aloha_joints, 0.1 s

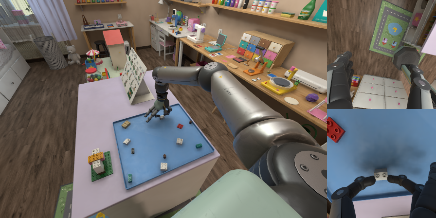R joints 89 33 -114 55 -68 13 37, 647 -351 32, 0 1 -100, 21 98 1, 23, tips 0 -22 129, 23 102 129, 0 19 130, -23 102 129. L joints -7 139 -13 100 -57 44 -160, 422 557 331, 0 0 -100, 0 -100 0, 126, tips 0 76 145, 23 -74 147, 0 -74 147, -23 -74 147. Torso joints 722. Base. Head -32 43. Camera 126 -42 673, 62 -38 -69, -52 -85 0
[-0.124, 2.424, -0.222, 1.739, -1.004, 0.766, -2.785, 1.00, 0.000, 0.076, 0.145, 0.023, -0.074, 0.147, 0.000, -0.074, 0.147, -0.023, -0.074, 0.147, 1.546, 0.574, -1.989, 0.964, -1.191, 0.229, 0.653, 0.19, 0.000, -0.022, 0.129, 0.023, 0.102, 0.129, 0.000, 0.019, 0.130, -0.023, 0.102, 0.129, 0.722, 0.000, 0.000, 0.000, -0.550, 0.759]

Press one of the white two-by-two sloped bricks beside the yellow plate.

[-0.124, 2.424, -0.222, 1.739, -1.004, 0.766, -2.785, 1.00, 0.000, 0.076, 0.145, 0.023, -0.074, 0.147, 0.000, -0.074, 0.147, -0.023, -0.074, 0.147, 1.533, 0.571, -1.990, 0.956, -1.180, 0.226, 0.652, 0.18, 0.000, -0.022, 0.128, 0.023, 0.102, 0.130, 0.000, 0.020, 0.131, -0.023, 0.102, 0.129, 0.722, 0.000, 0.000, 0.000, -0.549, 0.759]
